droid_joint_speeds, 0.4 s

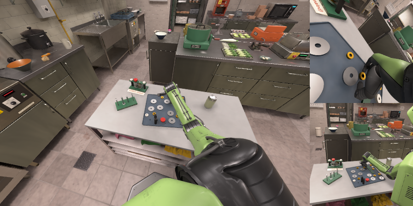R joints 27 26 77 -80 17, 567 -432 6, -21 -17 -96, 86 -49 -10, 19, tips 17 23 106, 17 71 108, 6 44 74, -10 40 66. Torso joints 578. Head -28 49. Camera 119 -38 633, 58 -31 -75, -48 -88 0

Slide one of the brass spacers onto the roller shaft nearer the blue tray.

[-0.08, 0.07, 0.16, 0.06, 0.06, 0.80, 0.000, 0.000, 0.000, 0.000, 0.000, 0.000, 0.000, 0.000, 0.000, 0.000, 0.000, 0.000, 0.000, 0.00, 0.00]
